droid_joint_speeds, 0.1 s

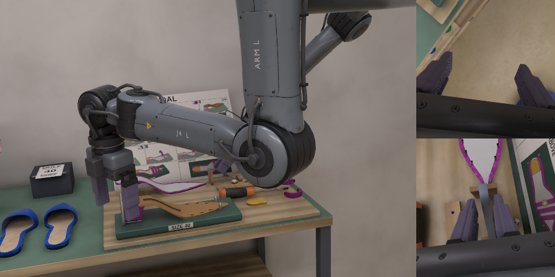R joints 40 50 -84 74 -16 6 -130, 511 -269 61, 41 49 -77, 77 -64 0, 26. L joints -7 -1 -1 109 13 -100 71, 395 239 152, 4 -6 -100, -99 13 -5, 94. Torso joints 664. Base. Camera -291 793 504, 60 -76 -25, -79 -61 -7

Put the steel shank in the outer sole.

[0.00, 0.00, 0.00, 0.00, 0.00, 0.00, 0.00, 0.75, 0.00, 0.00, 0.00, 0.00, 0.00, 0.00, 0.00, 0.00, 0.000, 0.000, 0.000, 0.00]
